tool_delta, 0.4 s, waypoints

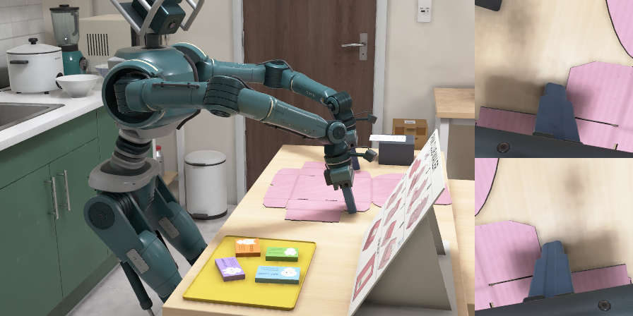R 282 594 1611, 26 96 -5, -21 0 -98, 0. L 359 595 1994, 26 96 -5, -20 0 -98, 0. Base. Camera 609, -1 27 96, 100 2 0

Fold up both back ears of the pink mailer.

R504490485501500500500 L504509485500500500501 B500500500
